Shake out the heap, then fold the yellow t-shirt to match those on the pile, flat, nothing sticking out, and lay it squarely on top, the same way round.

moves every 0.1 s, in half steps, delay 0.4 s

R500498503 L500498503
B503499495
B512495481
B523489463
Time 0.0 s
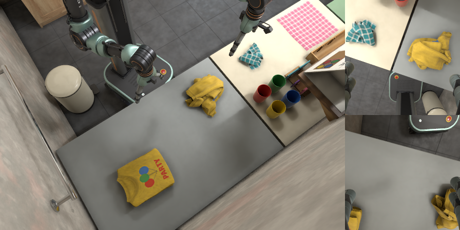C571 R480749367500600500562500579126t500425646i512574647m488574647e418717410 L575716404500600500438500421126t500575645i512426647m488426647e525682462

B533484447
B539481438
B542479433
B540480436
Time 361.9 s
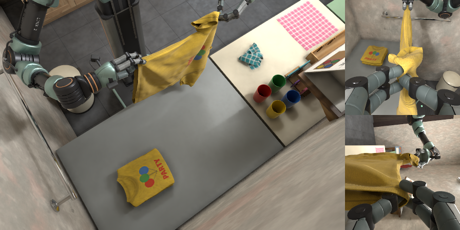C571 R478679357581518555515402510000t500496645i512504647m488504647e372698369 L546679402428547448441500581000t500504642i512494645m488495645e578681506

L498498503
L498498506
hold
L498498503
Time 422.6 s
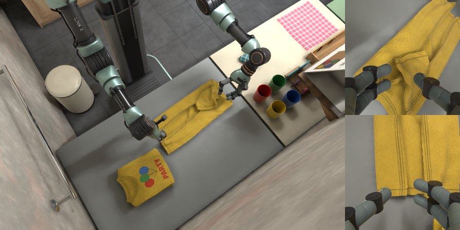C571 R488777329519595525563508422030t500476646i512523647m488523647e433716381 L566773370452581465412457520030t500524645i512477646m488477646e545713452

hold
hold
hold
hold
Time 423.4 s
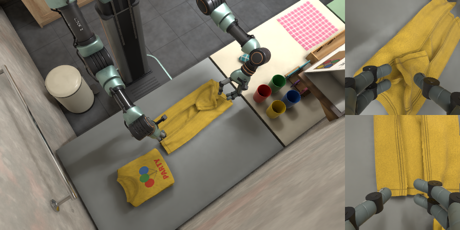C571 R488777329519595525563508422030t500476646i512523647m488523647e433716381 L566773370452581465412457520030t500524645i512477646m488477646e545713452

R508498498498494496500t500491500i500508500m500508500 L503494495488548475500
R511498498497494493500 L503492492485560469500i500496500
R511496498497494493500t500496500 L502494494486562470500
R509496497498492496500 L503494495486562470500
R511496498498492496500 L503494495485562469500
R510498499497492493500 L503496495485560469500
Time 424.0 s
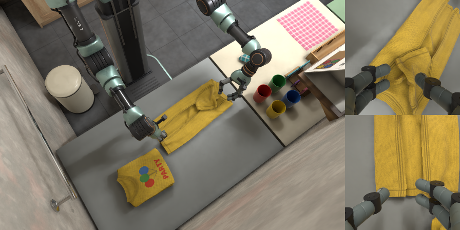C571 R489777329520595525564507424039t500471646i512527647m488527647e434716380 L567773370454583469413465536035t500527645i512475646m488474646e545712450

R510498499497494493500 L501496496486560470500
R510496499497494493500 L502496497486560470500
R511496498498492496500 L501498498485560471500
R511496498498492496500 L502500497486562477500
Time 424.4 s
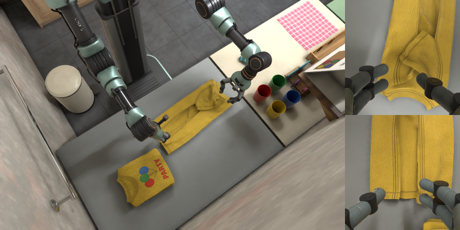C571 R492776328522594525568503427047t500468646i512531647m488531647e435715380 L568772368461590479433488573038t500528645i512473647m488473646e543711445

R511496498497492493500 L502500497491566485500
R511498498497494493500 L505498496492566487500
R511498498496494495500 L504500498492568487500
R510496499498492496500 L504502498493566488500
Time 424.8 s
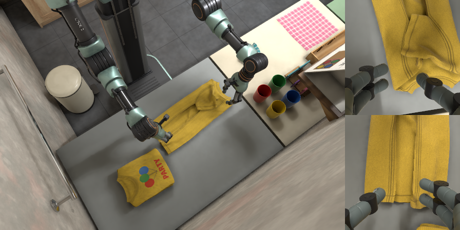C571 R494776327525594524572499431047t500468646i512531647m488531647e436714379 L569772367473595483469508595038t500528645i512473647m488473646e539711443

R510496499499492494500 L502502497494566487500
R511498498497492493500 L502504497492568487500
R509498497496494495500 L501504498492566487500
R511496498496494495500 L503504499492566487500
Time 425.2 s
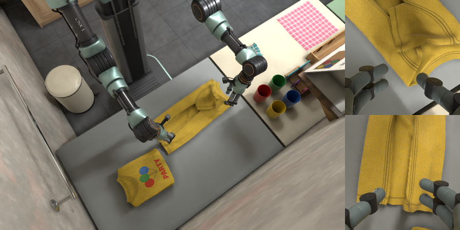C571 R497776326527593524575495434047t500468646i512531647m488531647e437714378 L570773366476596488517516597038t500528645i512473647m488473646e539709439

R510496499499494494500 L504504498493568488500
R510496499499492494500 L504504498493568493500
R511498498497492493500 L502504497492566497500
R511498498496492495500 L501506498491566499500
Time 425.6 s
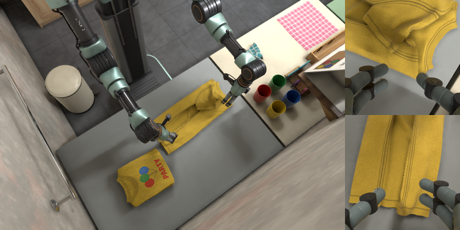C571 R499776326529593524579491439047t500468646i512531647m488531647e438713378 L571774366481598494561517578038t500528645i512473647m488473646e539708436

R510498499496494495500 L504508498493566500500
R510496499498494496500 L504508498493566500500
R511496498499492494500 L504508498493566500500
R511496498497492493500 L503510499491566499500
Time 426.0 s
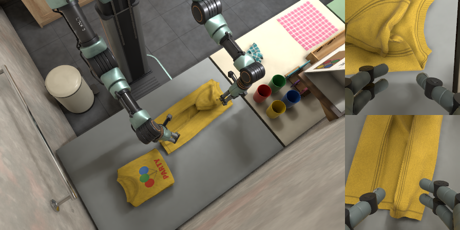C571 R502776325531592524581487443047t500468646i512531647m488531647e439712376 L572775365484599497590516540038t500528645i512473647m488473646e539706434

R508496498497494493500 L504510498491566499500
R510496499497494493500 L501512498493566500500
R511496498498492496500 L501510498493564500500
L500506500496540499500
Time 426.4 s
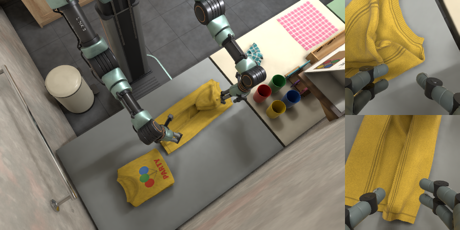C571 R504776324533591524584484448047t500468646i512531647m488531647e440711375 L573778364483598500598517494038t500528645i512473647m488473646e541702430

R502498501498498499500 L501500503498516499500
R498498503
hold
hold
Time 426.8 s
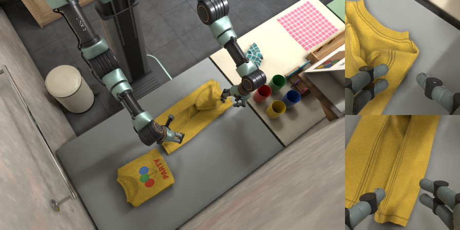C571 R507775323536590524585479452047t500468646i512531647m488531647e441710374 L574780363483599502585516449038t500528645i512473647m488473646e544697426

hold
hold
L498498503
hold
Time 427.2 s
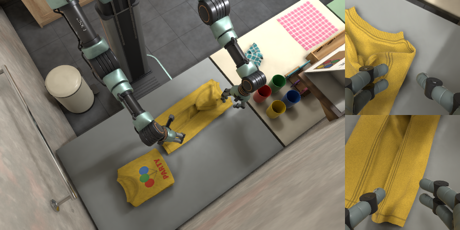C571 R507775323536590524586479453047t500468646i512531647m488531647e441710374 L574781363484599503581515443038t500528645i512473647m488473646e544696426

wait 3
L498496503
Re502506497 L498494503e499512502
R499496502e501514498 Le497524505
Re501522498 Le496532507
Re501526498 Le497534505
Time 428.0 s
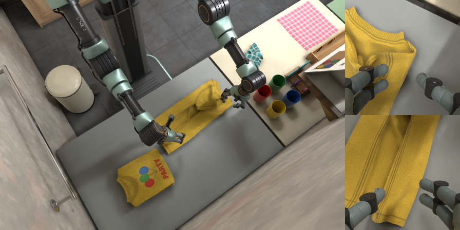C571 R507775323536590524586479453047t500468646i512531647m488531647e441710374 L574781363484599503581515444038t500528645i512473647m488473646e544696426

Re501532498 Le497540505
Re501536498 Le497544505
Re502538497 Le498544503
Re502538497 Le499544502
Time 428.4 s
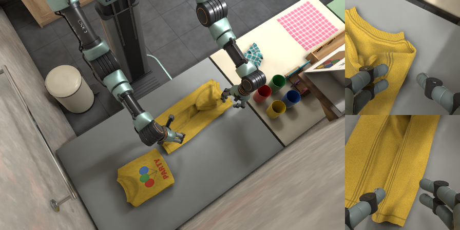C571 R507775323536590524586479453047t500468646i512531647m488531647e441713375 L574781363484599503581515444038t500528645i512473647m488473646e543701427

Re503538495 Le500544500
Re503540495 Le500544500
Re504538493 Le501542498
Re504538493 Le502540497
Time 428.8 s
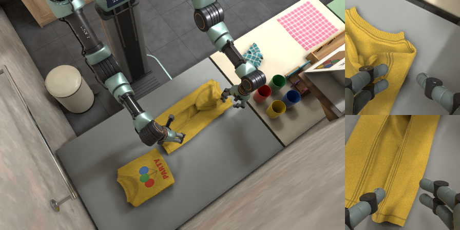C571 R507775323536590524586479453047t500468646i512531647m488531647e441721375 L574781363484599503581515444038t500528645i512473647m488473646e542711429

Re505536492 Le502538497
Re505532492 Le503534495
Re505526492 Le503528495
Re504524493 Le503524495
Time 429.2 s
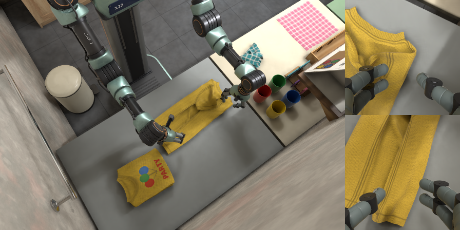C571 R507775323536590524586479453047t500468646i512531647m488531647e441729375 L574781363484599503581515444038t500528645i512473647m488473646e541721430

R498500503e504520493 L499500502e503520495
Re503514495 Le503512495
R499500502
hold
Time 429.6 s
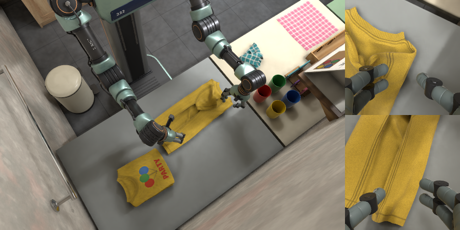C571 R507775323536590524586479453047t500468646i512531647m488531647e442737374 L574781363484599503581515443038t500528645i512473647m488473646e541729429

hold
hold
L496516502
L496532499
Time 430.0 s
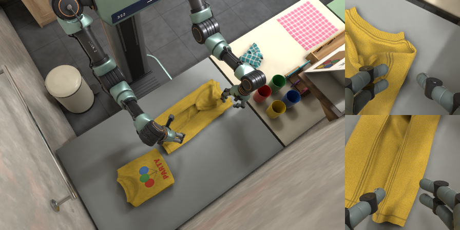C571 R507775323536590524586479453047t500468646i512531647m488531647e442740374 L574781363484599503581515444038t500528645i512473647m488473646e541732429

L496538499
L496534499
L497528501
L497524501
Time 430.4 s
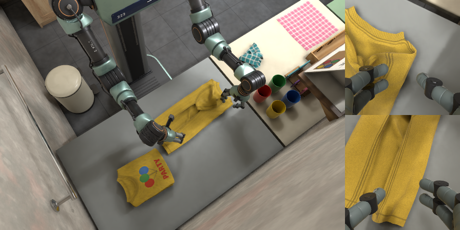C571 R507775323536590524586479453047t500468646i512531647m488531647e442740373 L574783363483599503581515444038t500528645i512473647m488473646e541732429

L499518502
L498516503
L499514502
L499512502
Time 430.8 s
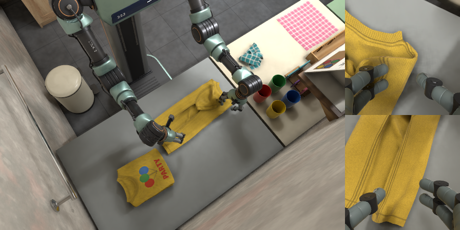C571 R507775323536590524586479453047t500468646i512531647m488531647e442740374 L573790363483599503581515444038t500528645i512473647m488473646e541733429

L499506502
L498504503t500498500i500503500m500502500
L497504505502500501500t500497500
L494504506504500505500t500491498i500507498m500507499
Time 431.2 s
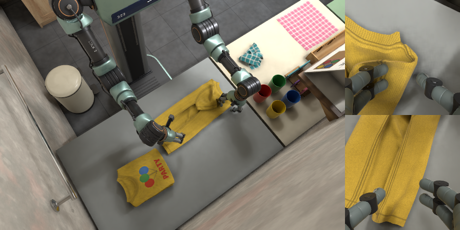C571 R507775323536590524586479453047t500468646i512531647m488531647e442740374 L573794363483599503581515444038t500528645i512473647m488473646e541733429

L493504507506500506500t500483495i500513496m500512497
L493504507503500507500t500482494i500514496m500514496
L494500506503500507500t500482493i500516495m500516495
L494496506504500505500t500486494i500514496m500514496
L495496504504500505500t500491498i500510498m500510498
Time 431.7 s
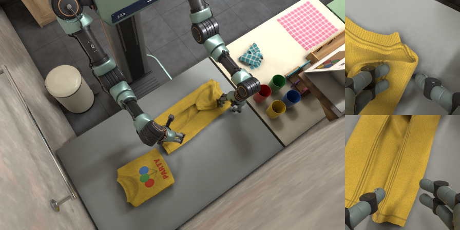C571 R507775323536590524586479453047t500468646i512531647m488531647e442740374 L573794363483598503581516444032t500524644i512476646m488475646e541732428

L495498504505500508500t500493498i500508498m500508498
L495498504506502509500t500492498i500508498m500508498
L495498504508502510500t500489495i500511496m500511496
L495498504507500512500t500487494i500513495m500513495
